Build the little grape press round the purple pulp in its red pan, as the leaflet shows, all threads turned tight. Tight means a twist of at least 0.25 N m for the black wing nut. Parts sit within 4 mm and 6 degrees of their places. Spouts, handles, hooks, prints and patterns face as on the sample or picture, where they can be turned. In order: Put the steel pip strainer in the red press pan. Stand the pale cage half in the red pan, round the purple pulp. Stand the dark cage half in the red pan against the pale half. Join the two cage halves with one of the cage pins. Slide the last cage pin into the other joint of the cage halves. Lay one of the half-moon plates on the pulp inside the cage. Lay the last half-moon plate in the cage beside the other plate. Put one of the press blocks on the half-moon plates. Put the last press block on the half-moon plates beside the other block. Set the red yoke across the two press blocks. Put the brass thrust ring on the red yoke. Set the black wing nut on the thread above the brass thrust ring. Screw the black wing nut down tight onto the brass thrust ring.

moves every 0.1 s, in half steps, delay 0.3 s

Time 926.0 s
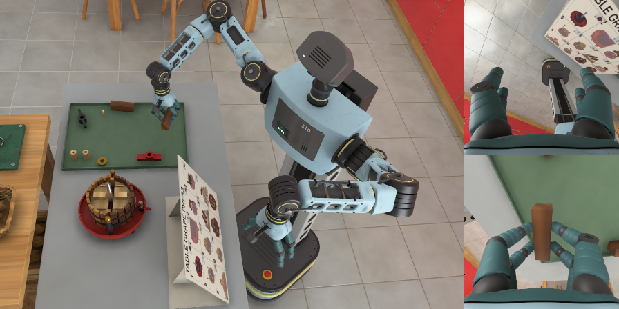C552 R470834547515599497404516525023t518481630i519520631m481521631r481482631e514747596 L550760382500600500433500574112t519566631i519434631m481434631r481566631e624719398

R469458358498556501500
R462458358498556501500
R455458361500556500500
R451458362500554500500e429566391
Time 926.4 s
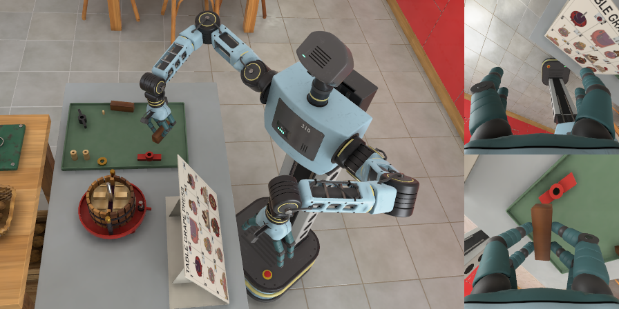C552 R466827521513599492418515555023t518481630i519520631m481521631r481482631e501759588 L550760382500600500433500574112t519566631i519434631m481434631r481566631e624719398

R443458365500554500500e436552379
R438458367499554503500e444538371
R433458371499554503500
R428460375499554503500
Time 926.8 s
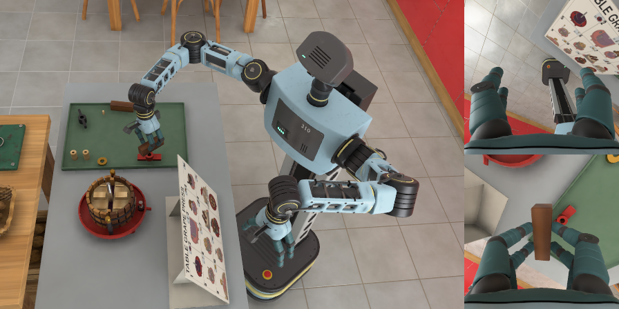C552 R457821499511599488438516577023t518481630i519520631m481521631r481482631e489770572 L550760382500600500433500574112t519566631i519434631m481434631r481566631e624719398

R422462377499554503500
R419468380501554502500
R422482388501550504500
R430498400501546504500
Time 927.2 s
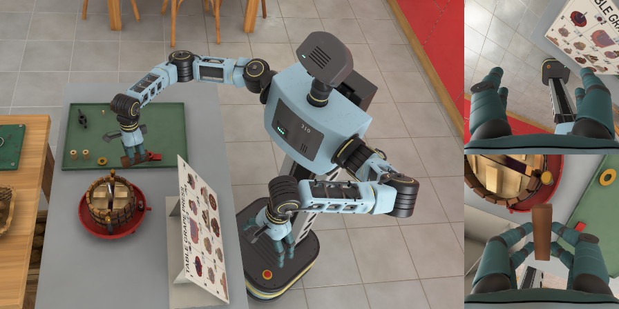C552 R447815481508599486460516590023t518481630i519520631m481521631r481482631e484774556 L550760382500600500433500574112t519566631i519434631m481434631r481566631e624719398

R451514428499534504500
R470524458499522504500
R486522484
hold
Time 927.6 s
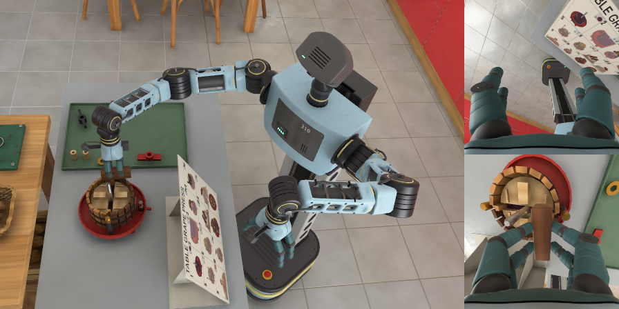C552 R433813462504599485488515598023t518481630i519520631m481521631r481482631e482771527 L550760382500600500433500574112t519566631i519434631m481434631r481566631e624719398

hold
hold
hold
hold
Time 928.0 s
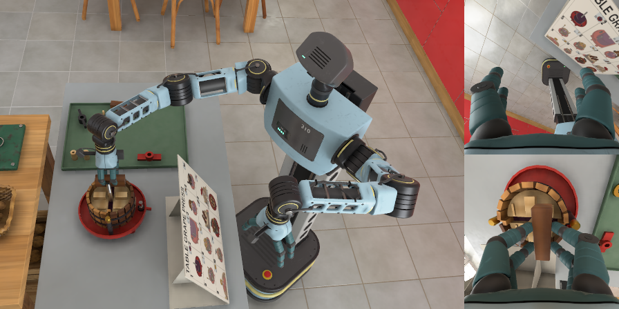C552 R431816460502599485492516598023t518481630i519520631m481521631r481482631e482771524 L550760382500600500433500574112t519566631i519434631m481434631r481566631e624719398

Rt500510497i500480492m500479491r500518493
hold
hold
R501498504
hold
